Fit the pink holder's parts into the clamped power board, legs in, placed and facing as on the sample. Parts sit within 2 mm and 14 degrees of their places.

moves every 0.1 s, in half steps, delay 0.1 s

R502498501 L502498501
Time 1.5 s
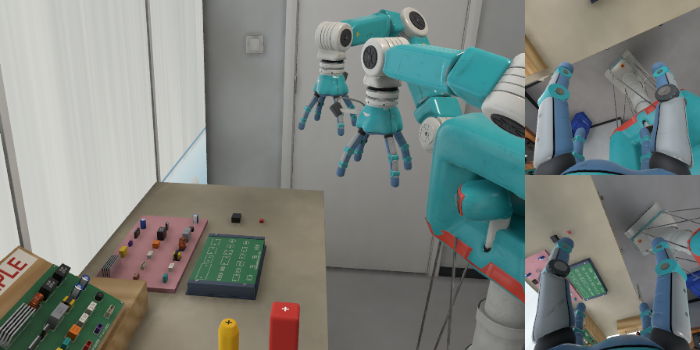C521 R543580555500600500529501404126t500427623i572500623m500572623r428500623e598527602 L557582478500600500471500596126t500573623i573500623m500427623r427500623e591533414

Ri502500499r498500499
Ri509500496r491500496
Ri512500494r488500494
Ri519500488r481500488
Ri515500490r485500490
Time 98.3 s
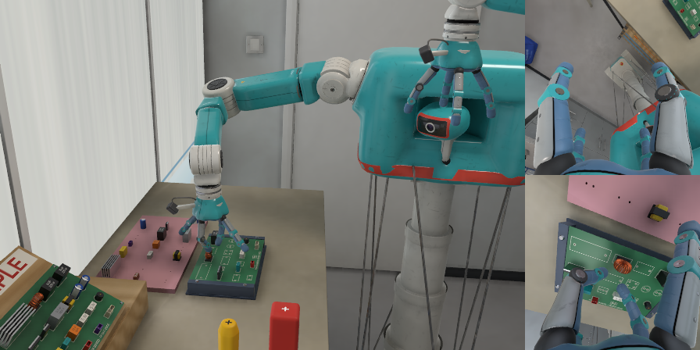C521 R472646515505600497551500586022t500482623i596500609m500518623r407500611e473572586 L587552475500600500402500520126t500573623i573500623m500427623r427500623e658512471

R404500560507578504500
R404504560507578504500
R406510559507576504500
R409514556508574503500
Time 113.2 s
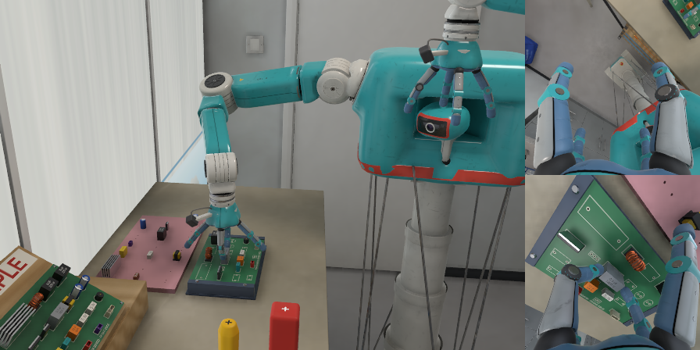C521 R479650516503600500511499599035t500476623i594500610m500525623r406500610e472569583 L587552475500600500402500520126t500573623i573500623m500427623r427500623e658512471

R471474509499542502500t500501500m500499500r499500499
R452482516499570502500t500502499i498500501m500496498r502500502
R434490520499592502500i497500503r503500503
R425498521501606503500t500504499i497500503m500494498r504500503
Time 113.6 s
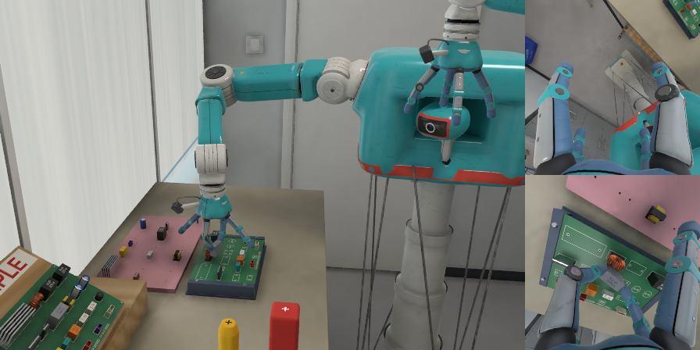C521 R471646519502600499547500588033t500477623i595500609m500523623r405500609e472564585 L587552475500600500402500520126t500573623i573500623m500427623r427500623e658512471

R423506521503612503500i495500504m500495499r505500504
R425510521501610503500i497500502r504500503
R434516520502598501500t500501501i503500497m500500502r496500496
R446518517502580501500t500501500i504500497m500499500r496500497
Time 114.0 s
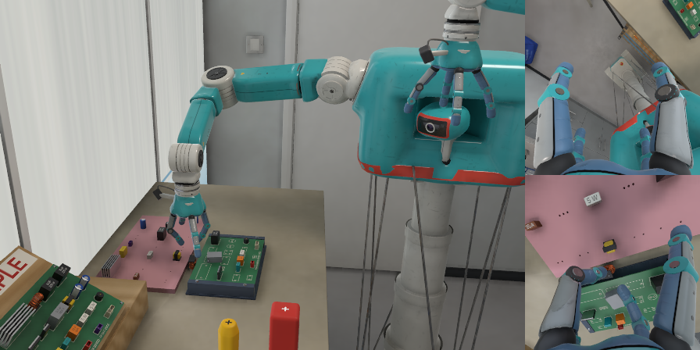C521 R455648523499600500597501526025t500481622i591500613m500519622r409500613e473565588 L587552475500600500402500520126t500573623i573500623m500427623r427500623e658512471

R465520509502552501500t500500501i505500496m500500501r495500496
R486512504501522503500i502500498r497500498
hold
hold
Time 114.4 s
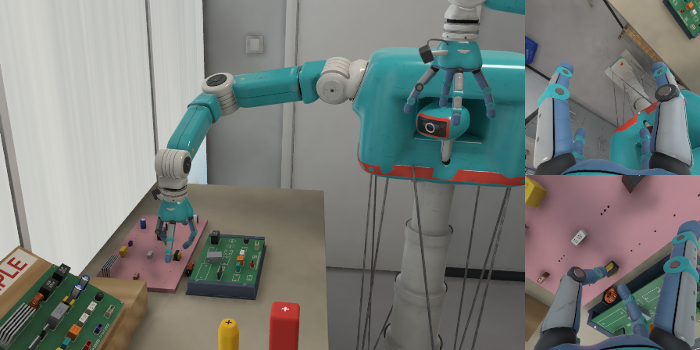C521 R448652525499600501600501494025t500481623i596500609m500519623r404500608e473569587 L587552475500600500402500520126t500573623i573500623m500427623r427500623e658512471

R504486501500500500500t500498500i503500497m500502500
R509476499502498501500t500490500i503500497m500510500
R525470494504494499500
R547468491509490499500i503500497
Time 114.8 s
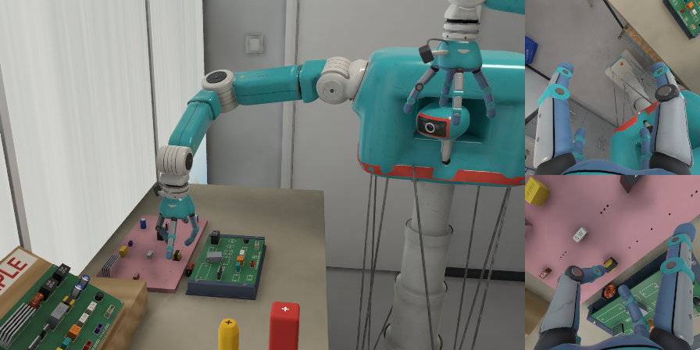C521 R450648525498600502600502495035t500475624i594500611m500523623r404500608e473567587 L587552475500600500402500520126t500573623i573500623m500427623r427500623e658512471

R568472485513488498500
R580480483515486499500
R576488481513486498500
R562496485511488499500
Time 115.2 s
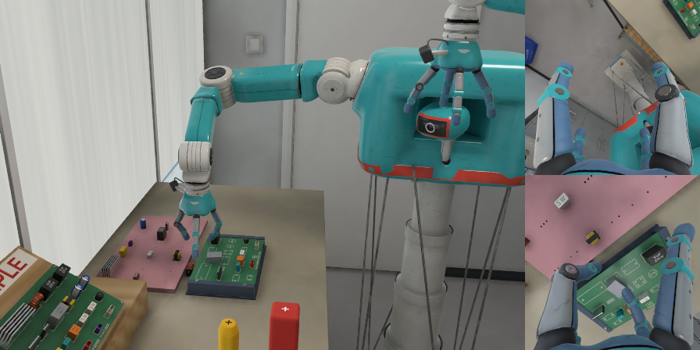C521 R465644521499599511600501504045t500471624i593500611m500529623r404500608e472564584 L587552475500600500402500520126t500573623i573500623m500427623r427500623e658512471

R541508491507492498500
R520514496503496499500
R508510501
R502502501500498500500
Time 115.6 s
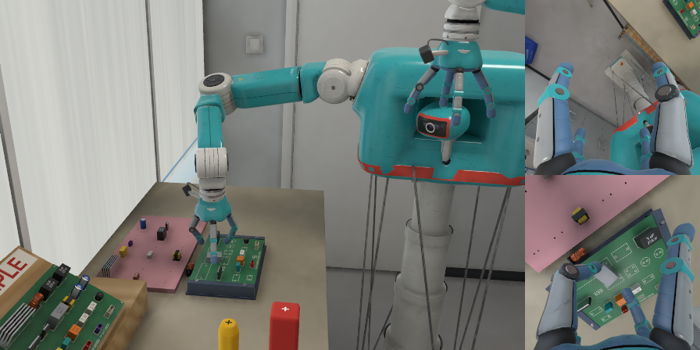C521 R472646519499599515600500509045t500471624i593500611m500529623r404500608e471568580 L587552475500600500402500520126t500573623i573500623m500427623r427500623e658512471

hold
hold
hold
R499522502
R498542499t500505500i503500497m500496500
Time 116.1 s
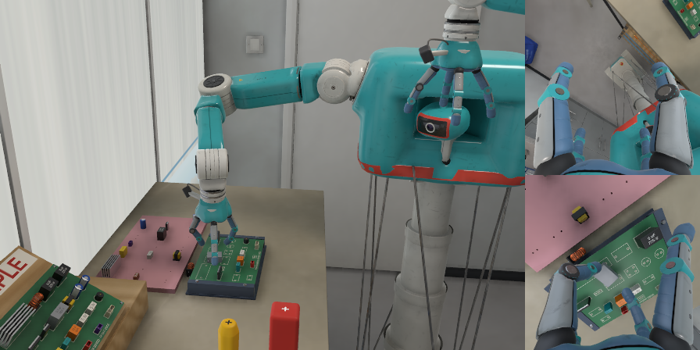C521 R472646519498599515599500510045t500471624i593500611m500529623r404500608e471569579 L587552475500600500402500520126t500573623i573500623m500427623r427500623e658512471

R498536499t500506500m500495500
R500518500t500506500m500495500
R502508501t500506500m500495500
Rt500506500m500495500
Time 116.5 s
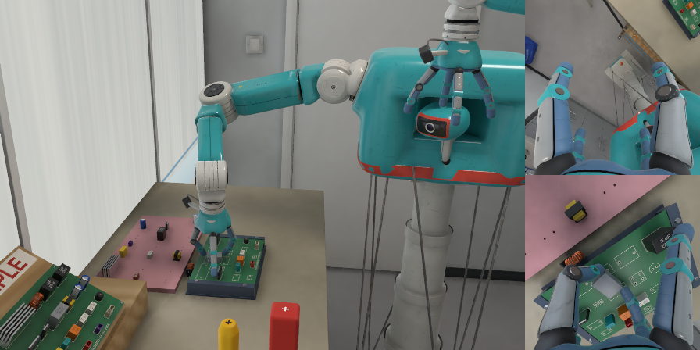C521 R472653519499599516599500510036t500476624i593500611m500525623r404500608e472574579 L587552475500600500402500520126t500573623i573500623m500427623r427500623e658512471

R499500502t500502499m500497499
R499500502t500504498i502500499m500494498r502500502
Rt500503498i500500499m500493497r503500503
Ri499500501r504500503
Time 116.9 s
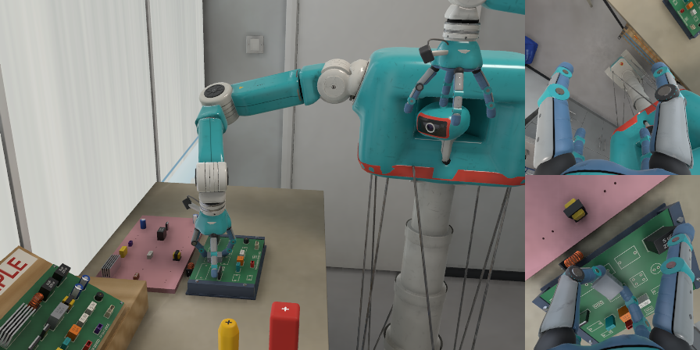C521 R472654519498599515599500510032t500478623i593500611m500524624r404500609e472575579 L587552475500600500402500520126t500573623i573500623m500427623r427500623e658512471

Ri497500503m500494498r504500503
Ri495500504m500495498
Ri497500502r504500503
R499490502r505500503
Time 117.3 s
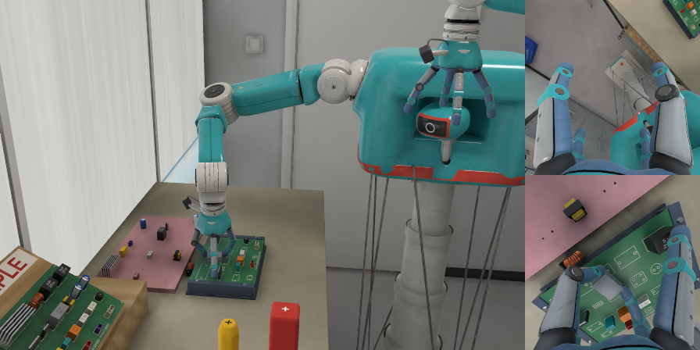C521 R472654519498599515599500510032t500478623i590500614m500524623r409500613e472575579 L587552475500600500402500520126t500573623i573500623m500427623r427500623e658512471

R501480503i499500501
R504468501500490500500i497500502
R508462501498472499500
R518472504496442499500i500500499
